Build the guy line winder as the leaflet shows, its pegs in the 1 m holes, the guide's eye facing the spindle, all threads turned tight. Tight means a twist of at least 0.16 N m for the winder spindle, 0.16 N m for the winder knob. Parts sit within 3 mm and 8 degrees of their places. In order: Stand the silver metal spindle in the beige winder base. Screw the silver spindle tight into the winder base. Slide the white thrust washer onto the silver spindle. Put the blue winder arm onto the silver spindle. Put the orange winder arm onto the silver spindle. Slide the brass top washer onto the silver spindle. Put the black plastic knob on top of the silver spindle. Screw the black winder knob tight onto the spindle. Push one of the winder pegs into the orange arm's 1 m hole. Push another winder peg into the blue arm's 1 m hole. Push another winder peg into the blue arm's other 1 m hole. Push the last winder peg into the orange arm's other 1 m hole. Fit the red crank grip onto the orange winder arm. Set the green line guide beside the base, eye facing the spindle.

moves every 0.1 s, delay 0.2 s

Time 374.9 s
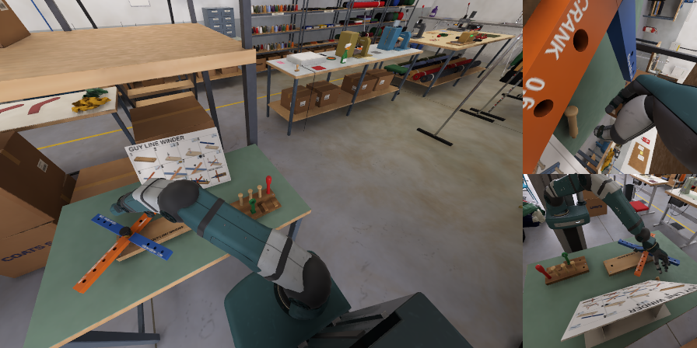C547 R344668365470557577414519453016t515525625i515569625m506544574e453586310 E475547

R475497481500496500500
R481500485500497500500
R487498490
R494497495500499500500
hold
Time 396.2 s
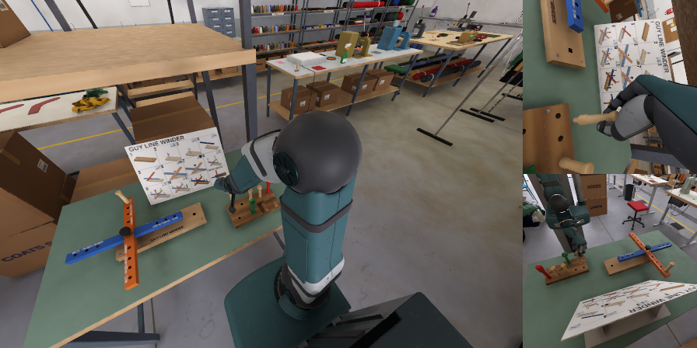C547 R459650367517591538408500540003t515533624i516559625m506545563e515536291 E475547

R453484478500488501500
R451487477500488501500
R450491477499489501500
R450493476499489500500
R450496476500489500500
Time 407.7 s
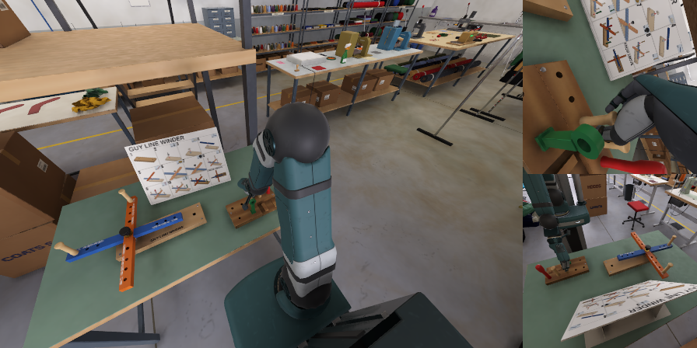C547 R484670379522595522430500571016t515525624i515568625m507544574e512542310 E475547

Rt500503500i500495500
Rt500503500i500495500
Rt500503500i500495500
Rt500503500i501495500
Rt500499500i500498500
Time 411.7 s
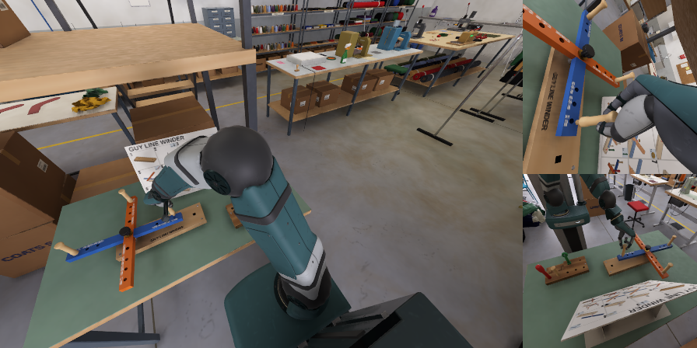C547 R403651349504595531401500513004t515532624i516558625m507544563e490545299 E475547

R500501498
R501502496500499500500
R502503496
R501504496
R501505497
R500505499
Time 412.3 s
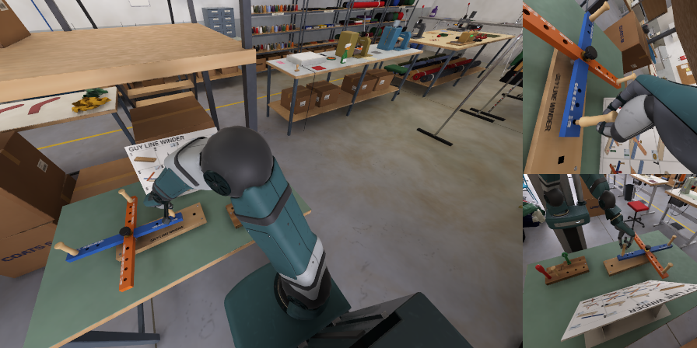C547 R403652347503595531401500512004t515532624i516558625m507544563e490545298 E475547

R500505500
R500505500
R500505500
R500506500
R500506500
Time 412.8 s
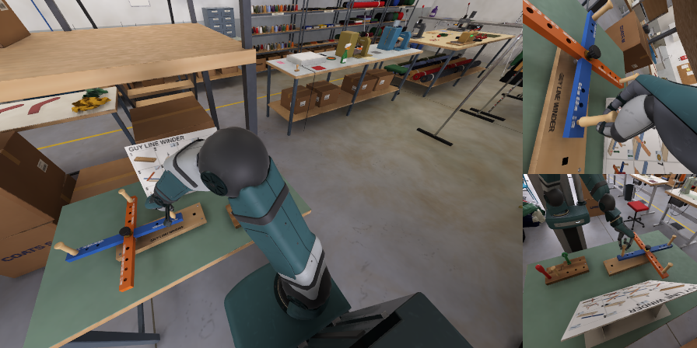C547 R403655347503595531401500512004t515532624i516558625m507544563e489545299 E475547

R500505500
R501503500
hold
R500500500
hold
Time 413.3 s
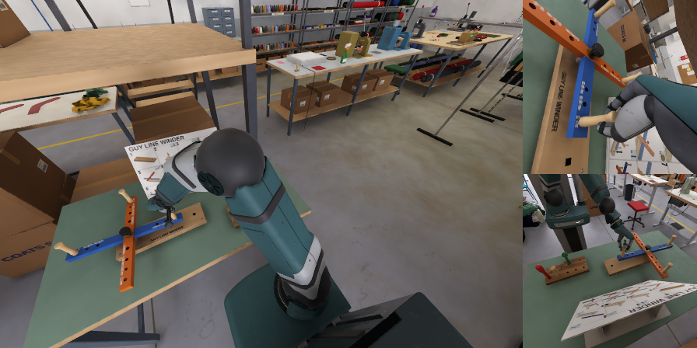C547 R404657347504595531401500512004t515532624i516558625m507544563e487546300 E475547

hold
R499500502
R498500506500501500500
R497499507
R497499507
R498500504
hold
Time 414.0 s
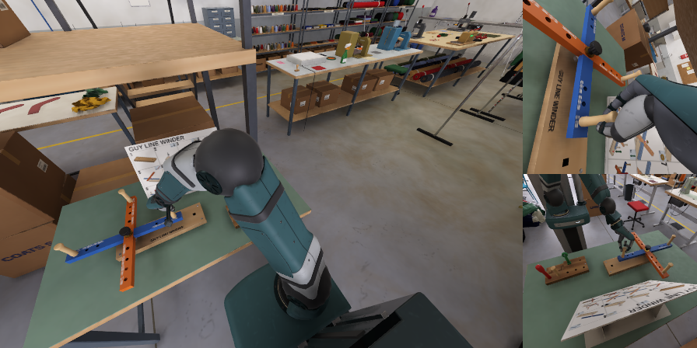C547 R402657349504595531401500513004t515532624i516558625m507544563e486547301 E475547

hold
Rt502511497i501491497m500501499
Rt501505499i501496499
Rt500499500i500501500m500499500
Rt500497500i500502500m500499501
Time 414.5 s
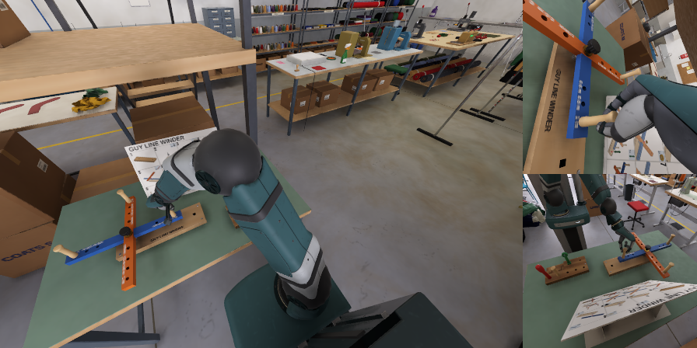C547 R402657350504595531401500513004t515532624i516558625m507545563e486547301 E475547

Rt500495500i500504500
Rt500493500i499509500m500500504
Rt500495500
Rm499500508
hold
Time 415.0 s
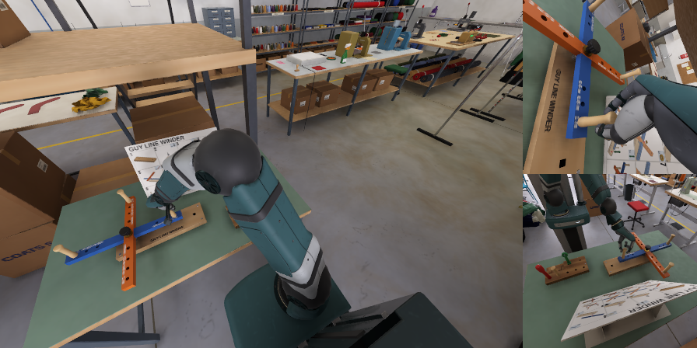C547 R402657350504595531401500513014t515526624i515565625m507544565e486547301 E475547

Ri500501500m500500505
Rt500500501m500500502
Rm500500502
Rm500500502
hold
R500495499
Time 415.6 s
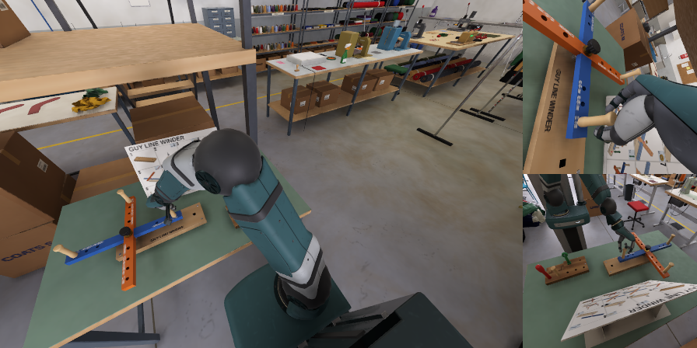C547 R402657350504595531401500513017t515524625i515570625m506543573e486547301 E475547

R500488497
R504479496
R511473496
R524475503500503500500
R539483511500507500500
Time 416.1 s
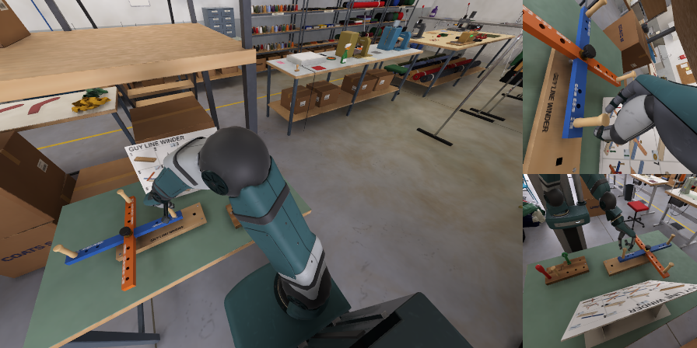C547 R404649348504595531401500513017t515524625i515570625m507543574e492544297 E475547

R546489516500509500500
R548491518500509499500
R549493519500510499500
R550495520500511499500
R551497520500511499500
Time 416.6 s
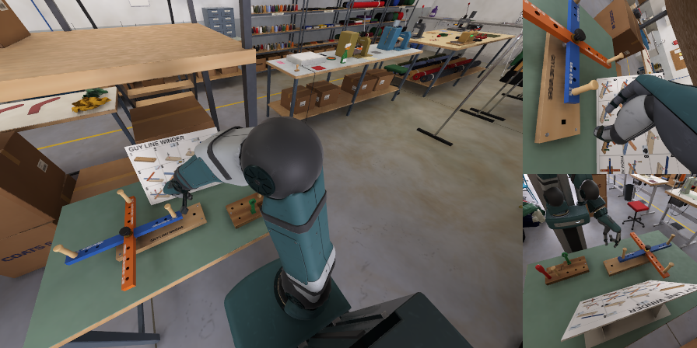C547 R427642356508595530404499528017t515524625i515570625m507543574e507538292 E475547

R552499520500512499500
R552500520500512499500
R552501521500513499500
R552503521500513499500
R552505521500513499500
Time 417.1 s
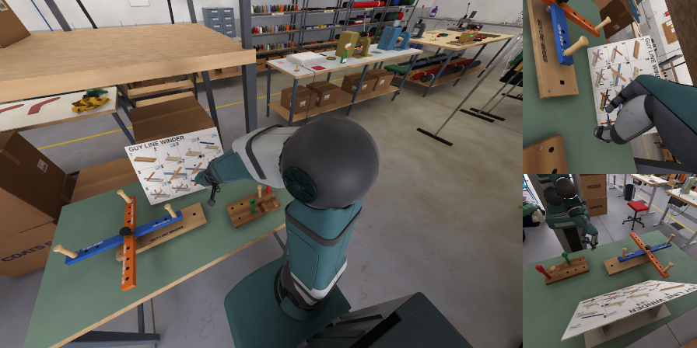C547 R454641365514595527412499548017t515524625i515570625m507543574e518535287 E475547

R551508521500514499500
R551513520500514500500
R550519519501513499500
R548523519501513499500
R542527517500511499500
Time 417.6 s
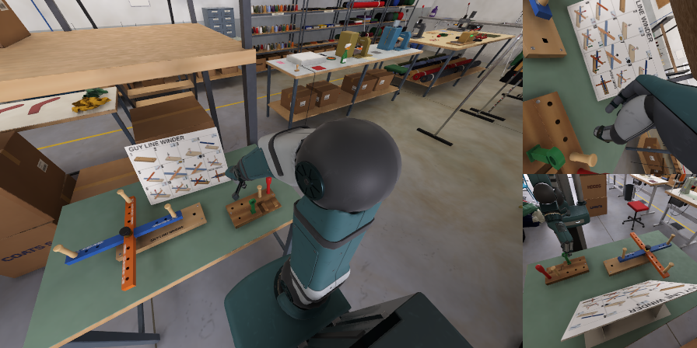C547 R480647375520595523426500568017t515524625i515570625m507543574e520535288 E475547

R534528514500509499500
R523524510500506500500
R514518506501503500500
R507511503
R503504501500500500500
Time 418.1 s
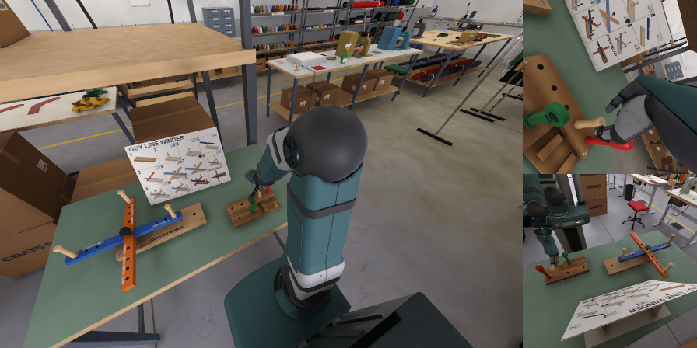C547 R494660381524595520437500578017t515524625i515570625m507543574e518538300 E475547

hold
R501500500500500500500
hold
R499504504
R497508509
R497512511
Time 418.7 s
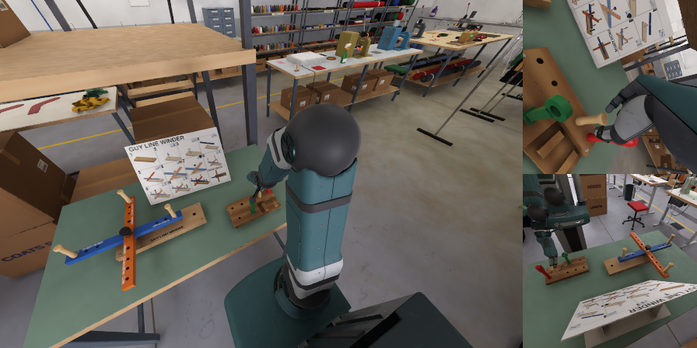C547 R495661381524595520437500578017t515524625i515570625m507543574e518538303 E475547

R500515509
R503516505500501500500
R503514503
R502509502
hold
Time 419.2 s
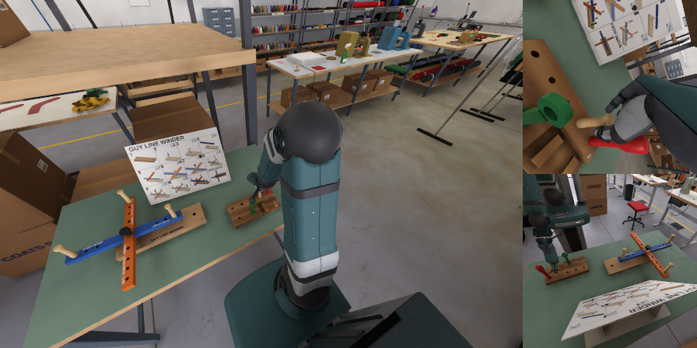C547 R495669385524595519438500578017t515524625i515570625m507543574e515542312 E475547

hold
Rt500504500i500498500
Rt500506500i500495500
Rt500506500
Rt500506500i500495500
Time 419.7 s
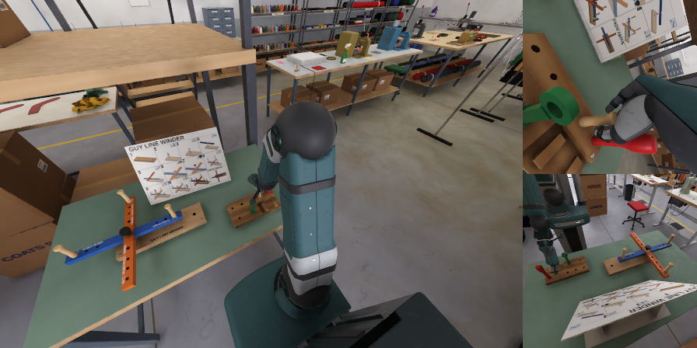C547 R495670386524595519438500578015t515526625i515569625m507543574e515542313 E475547

Rt500505500i500495500
Rt500505500i500495500
Rt500505500i501495500
Rt500503499i500498499
Rt500507497i501493497m500500499
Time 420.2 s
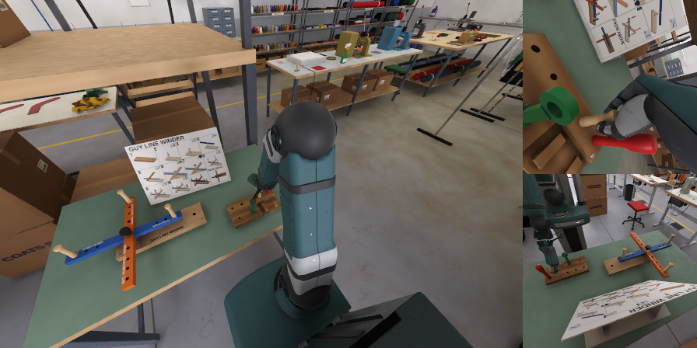C547 R495670386524595519438500578005t515533625i515562626m507544574e515542313 E475547

Rt501512496i502489496m500500497
Rt501513495i502487496
Rm500500497
Rm500500497
Rm500500497
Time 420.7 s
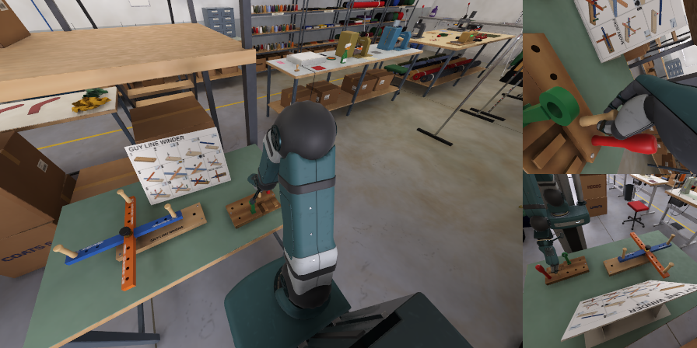C547 R495670386524595519438500578002t515535624i516561625m507544572e515542313 E475547

Rm500500497
hold
R500495500m500500497
R500487500
R498479498
R495475496500499500500m500500497
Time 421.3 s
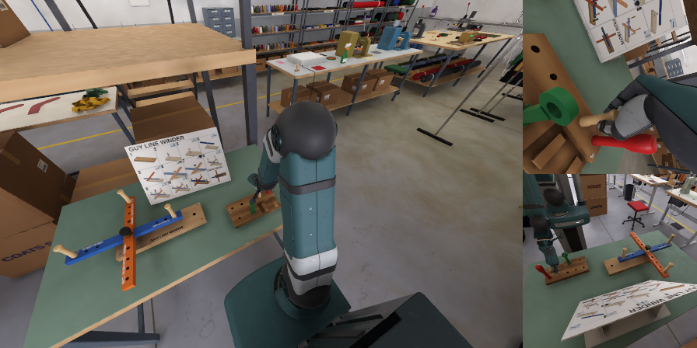C547 R495669385524595519438500578003t515535624i516561625m507544567e516541310 E475547

R482479489500495500500
R467488481500490500500
R457494475500487500500m500501499
R454496473499486500500
R453495471499486500500
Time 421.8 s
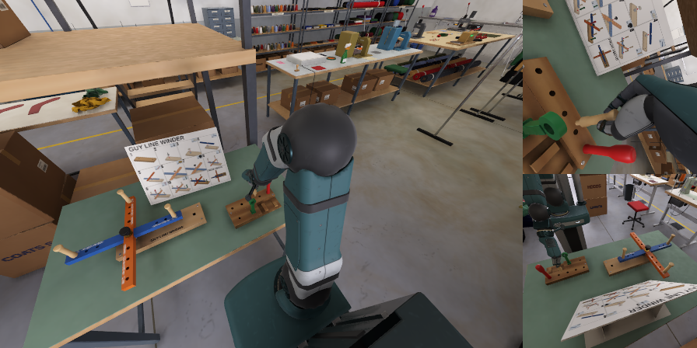C547 R485659380522595522430500572003t515535624i516561625m507544563e516538299 E475547

R452495470500486501500
R452496469500486501500
R452495469499485500500
R452495468499485500500
R453495466500486501500
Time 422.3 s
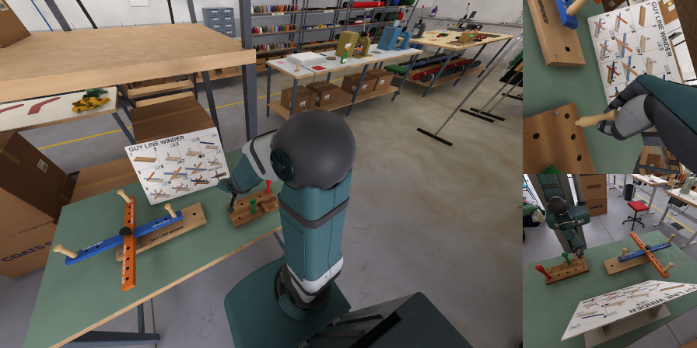C547 R461656365516595527414500551003t515535624i516561625m507545563e513537294 E475547

R454496465500486501500
R455495464499486501500
R455495463499486501500
R456495462499486501500
R457495461499487501500
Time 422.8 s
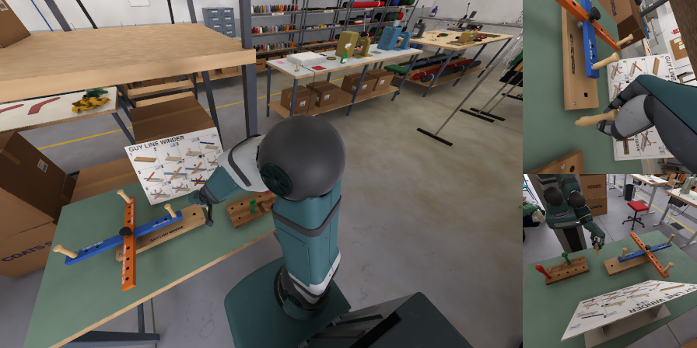C547 R438653348509595530404500526003t515535624i516561625m507545563e508537291 E475547

R459495460499487501500
R460495458499487500500
R461495458500487500500
R462495457500488501500
R463495456499489501500
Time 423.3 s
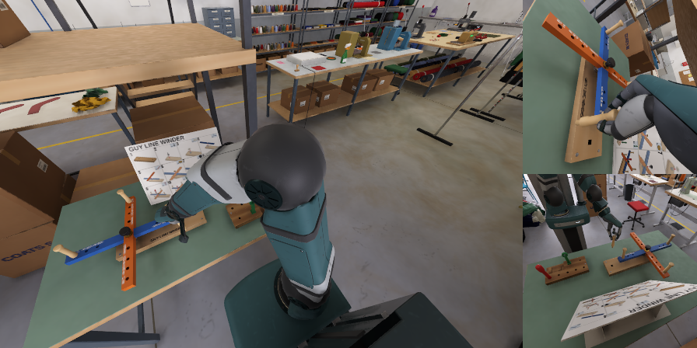C547 R416650328501595531400501502003t515535624i516561625m507545563e502538288 E475547

R464495455499489501500
R465495455500489500500
R465495455500489500500
R466495454500489501500
R470498458499491501500
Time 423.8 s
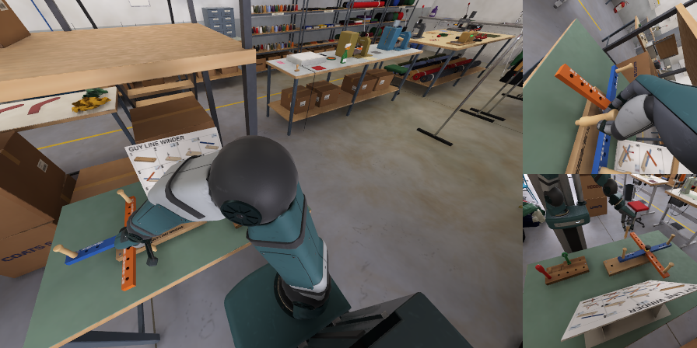C547 R397647306495595531402501481003t515535624i516561625m507545563e494541285 E475547

R475503464499493500500
R484509476499495500500t502512497
R494513489
R499510497
R500504499500500501500
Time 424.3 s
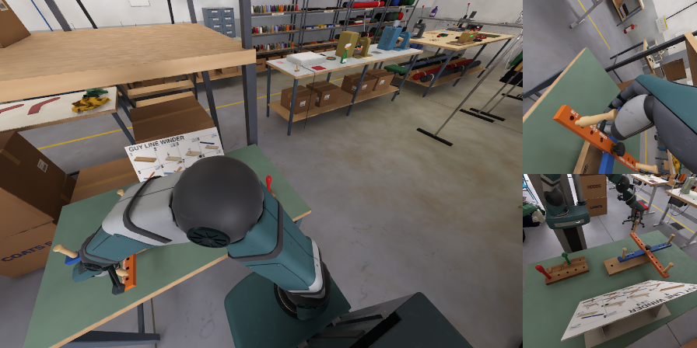C547 R384649289491595530405501468003t515535624i516561625m507545563e485544282 E475547

R500501499
hold
hold
R501501500500501501500
R502503500499501503500
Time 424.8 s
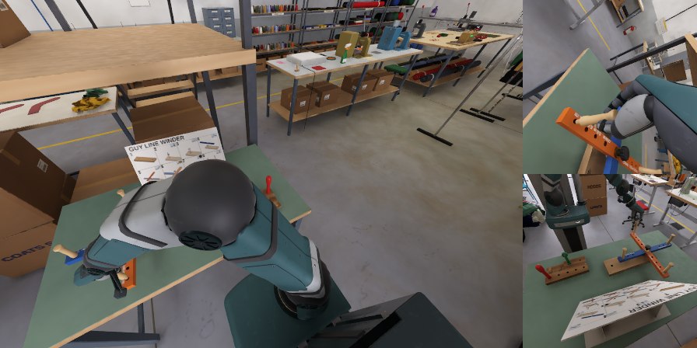C547 R384651289490595529405500468003t516535624i516561625m507545563e485545281 E475547

R501505500499501504500
R501505500
R500505500
R500505500
R500505500
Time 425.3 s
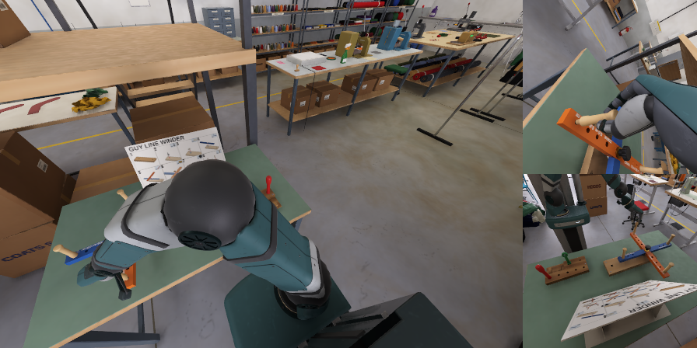C547 R385653289487595529405496470003t516535624i516561625m507545563e484545282 E475547

R501505500
R501505500
R500505500
R500505500
R500505500
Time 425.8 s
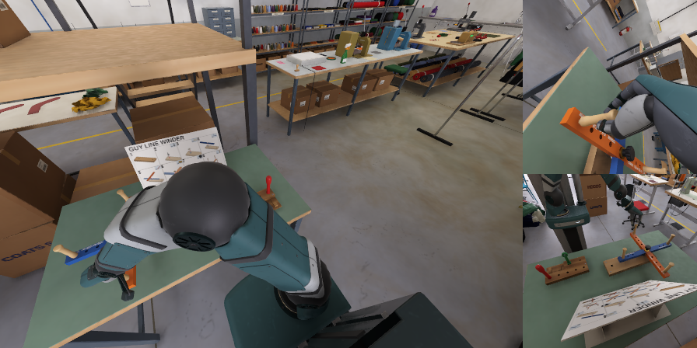C547 R385656289487595529405496470003t516535624i516561625m507545563e482546282 E475547

hold
hold
hold
Rt500508498i501492498
Rt500502500i500498500
Rt500498500i500501500
